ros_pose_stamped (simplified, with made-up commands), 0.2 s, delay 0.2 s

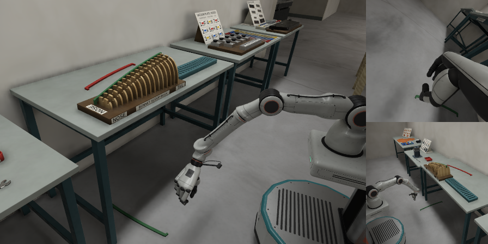R 693 243 346, 0 3 -100, 23 97 3, 13, tips 24 42 155, 25 92 156, 9 62 106, -14 58 94, -31 55 85. Base. Camera 444 1142 1381, 28 -81 -51, -93 -36 6
pose: {position: {x: 0.6926, y: 0.2430, z: 0.3459}, orientation: {x: -0.118, y: -0.993, z: -0.017, w: 0.001}}
gripper: {position: 0.0132}
thumb: {thumb_x: 0.0243, thumb_y: 0.0421, thumb_z: 0.1547}
index: {index_x: 0.0245, index_y: 0.0915, index_z: 0.1562}
middle: {middle_x: 0.0087, middle_y: 0.0616, middle_z: 0.1056}
ring: {ring_x: -0.0142, ring_y: 0.0575, ring_z: 0.0936}
little: {little_x: -0.0306, little_y: 0.0554, little_z: 0.0849}
base: {forward: 0.0000, left: 0.0000, turn_left: 0.000}

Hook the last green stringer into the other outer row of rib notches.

pose: {position: {x: 0.6932, y: 0.2422, z: 0.3089}, orientation: {x: -0.118, y: -0.993, z: -0.017, w: 0.001}}
gripper: {position: 0.0136}
thumb: {thumb_x: 0.0244, thumb_y: 0.0415, thumb_z: 0.1547}
index: {index_x: 0.0243, index_y: 0.0916, index_z: 0.1561}
middle: {middle_x: 0.0087, middle_y: 0.0616, middle_z: 0.1057}
little: {little_x: -0.0303, little_y: 0.0554, little_z: 0.0850}
